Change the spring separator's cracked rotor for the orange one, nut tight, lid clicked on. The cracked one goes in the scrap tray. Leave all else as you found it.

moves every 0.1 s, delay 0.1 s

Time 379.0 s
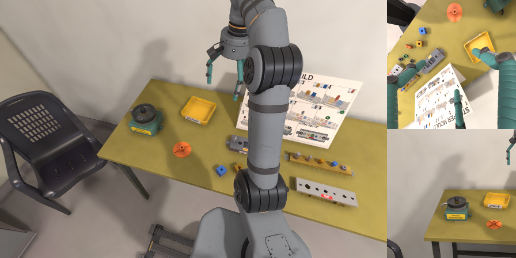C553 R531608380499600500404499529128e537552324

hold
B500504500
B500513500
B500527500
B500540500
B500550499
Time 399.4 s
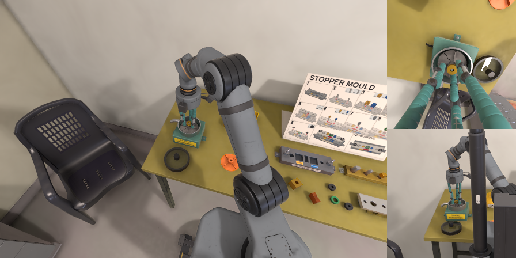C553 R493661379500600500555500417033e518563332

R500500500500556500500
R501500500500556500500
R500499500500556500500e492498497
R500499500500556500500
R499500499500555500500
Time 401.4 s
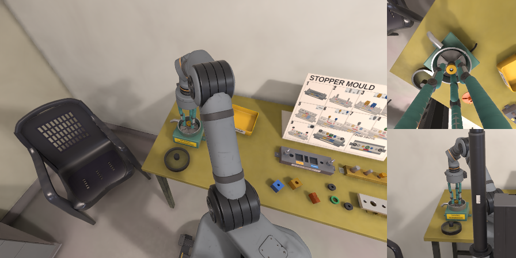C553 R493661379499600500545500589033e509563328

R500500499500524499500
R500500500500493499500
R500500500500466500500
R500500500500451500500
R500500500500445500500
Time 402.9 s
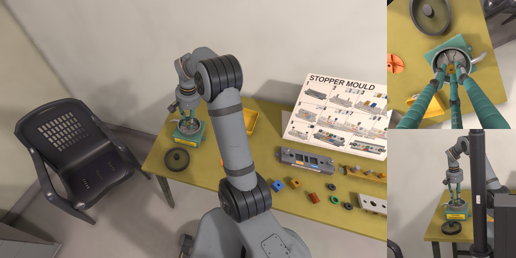C553 R493661379500600500400500494026e512562330

R500500501500445500500
R500500501500444500500
R500500501500444500500
R500500501500444500500
R500500501500444500500
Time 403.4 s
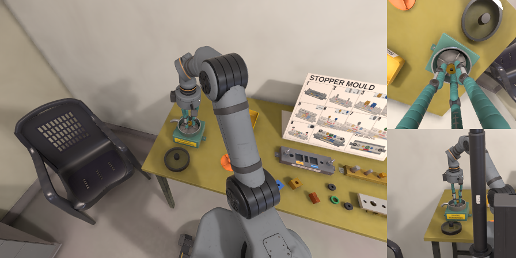C553 R493661379500600500455500411026e515562331

R500500501500444500500
R500500501500445500500
R500500501500445500500
R500500501500444500500
R500500501500444500500
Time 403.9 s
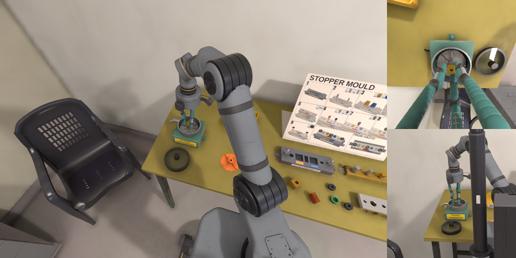C553 R493660379499600500555500416026e518562332

R500500501500448500500
R500500501500468500500
R500500501500488500500
hold
hold
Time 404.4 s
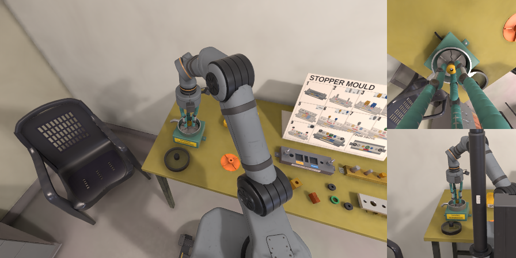C553 R494660379500600500593500463026e519563332

R500500501500509500510e495498499
R500500501500521500507
R499500501500536499500
R500500499500549499500
R500500499500555500500
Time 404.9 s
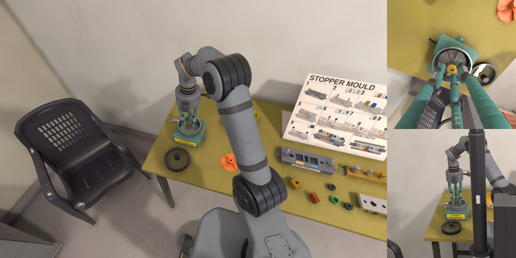C553 R493660380500600500571500430033e517562332

R500500499500555500500
R500500500500555500500
R500500500500556500500
R500500500500556500500
R500500500500556500500
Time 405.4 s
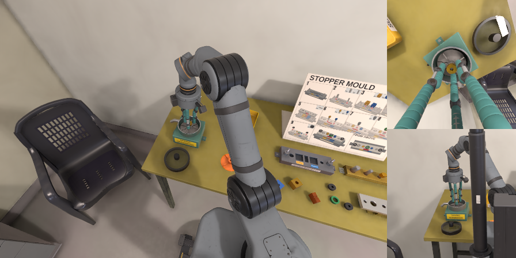C553 R493660379500600500475500403033e516562331

R500500500500556500500
R500500500500555500500
R500500500500555500500
R500500500500556500500
R500500500500556499500
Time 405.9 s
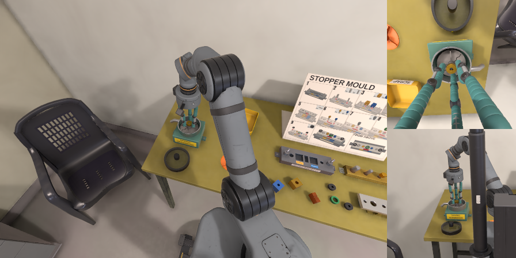C553 R493660379499600500404499473033e514562330

R500500500500556499500
R500500500501556500500
R500500500501555500500
R500500499500555500500
R500500500500556500500
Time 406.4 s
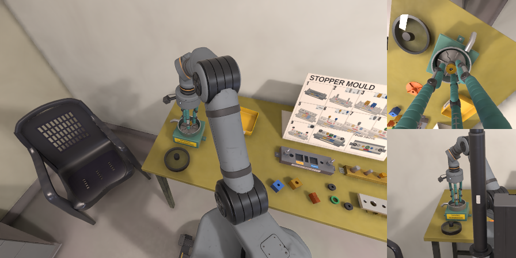C553 R493660379500600500428500570033e511562329

R500500500500556500500
R500500500500555500500
R500500500500555499500
R500500500500556499500e492505495
R499500500500556500500
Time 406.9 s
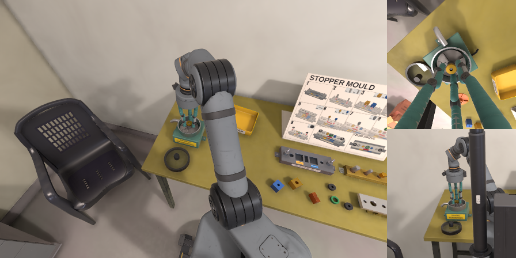C553 R493660379500600500525500597033e509563328

R499500499500550500467
R501500500500523499500
R501500501500492499500
R500500500500467500500
R500500500500452500500
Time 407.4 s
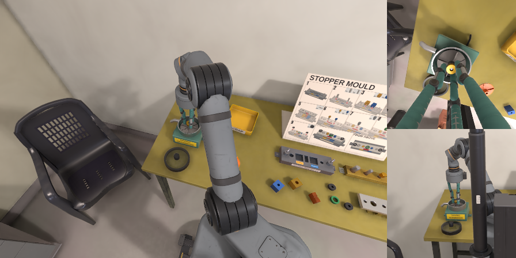C553 R493660379500600500560500580027e507564327

R500500500500445500500
R500500500500444500500
R500500500500444500500
R500500500500444501500
R500500501500444500500
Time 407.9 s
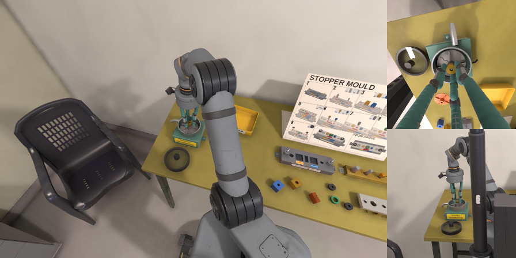C553 R493660379500600500463500593026e509563328

R500500501500445500500
R500500501500445500500
R500500501500444500500
R500500501499444500500
R500500501499444500500
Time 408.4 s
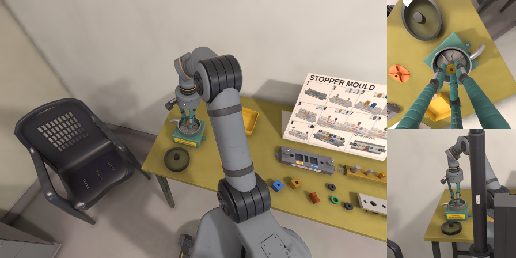C553 R493660379500600500401500515026e512561329

R500500501500444500500
R500500501500445500500
R500500501500445500500
R500500501500444500500
R500500501500444500500
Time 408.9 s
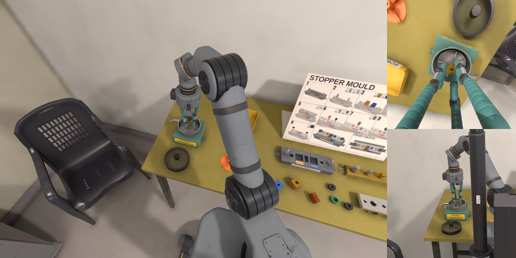C553 R493660379500600500438500422026e515561331

R500500501500445500500
R500500501500445500500
R500500501500444500500
R500500501500444500500e500500501
R500500501500444500500
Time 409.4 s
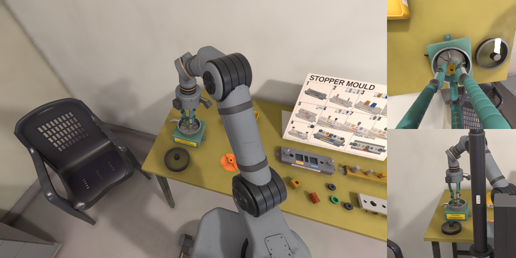C553 R493660379499600500537500407026e517562331

R500500501500444499500
R500500501500448500500
R500500501500468500500
R500500501500489500500
hold
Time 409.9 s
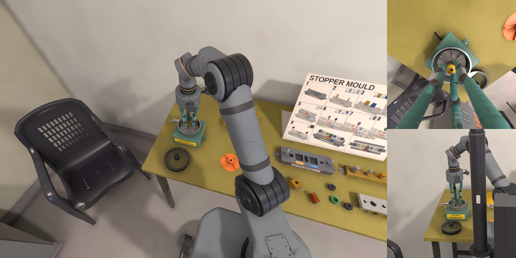C553 R493660379500600500593500462026e518563332

hold
R500500501500509500510
R500500501500520500507
R500500501500536500500
R500500501500549500500
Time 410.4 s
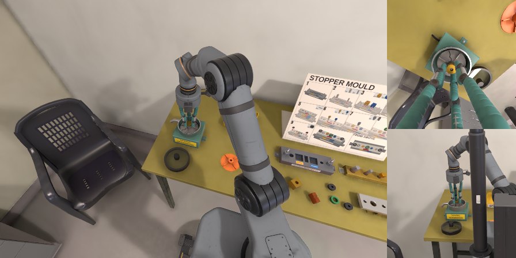C553 R493660379500600500584500445026e518562332

R500500501500556500500
R500500500500557500500
R499500499500556500500
R499500499500556500500
R500500500500556500500
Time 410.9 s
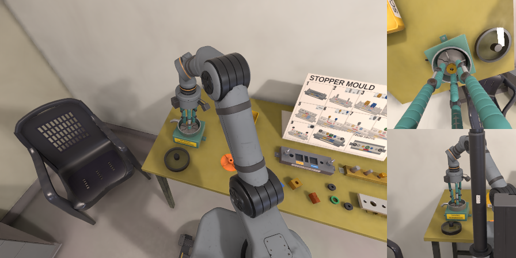C553 R493660379500600500496500400033e516562331

R500500500500556500500
R500500500500556500500
R500500500500555500500
R500500500500555500500
R500500500500556500500
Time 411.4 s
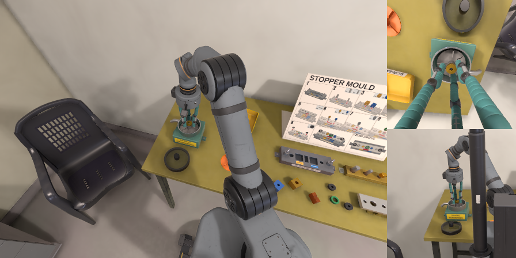C553 R493660379500600500412500453033e514562330

R500500500500556500500
R500500500500556500500e492501496
R500500500500555500500
R499500499500555500500
R500500500500556499500
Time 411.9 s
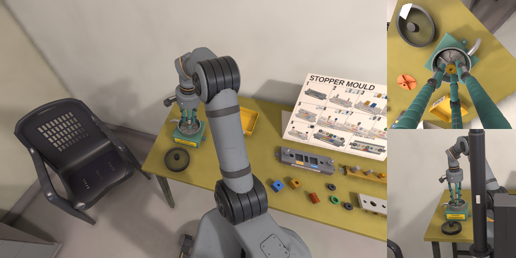C553 R493660380499600500415500553033e511562329

R501500500500556499500
R500500500500555500500
R500500500501555500500
R500500500501556499500
R500500500500556499500
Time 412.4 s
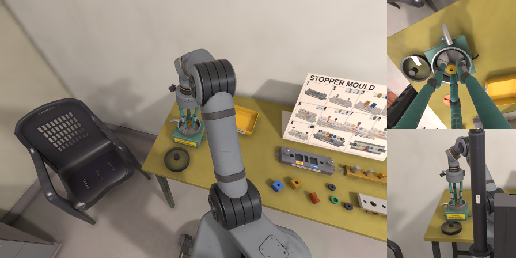C553 R493660379500600500504500600033e509563328

R500500500500556500500
R500500500500550500467
R500500500500523500500
R500500500500492500500
R500500500500467500500
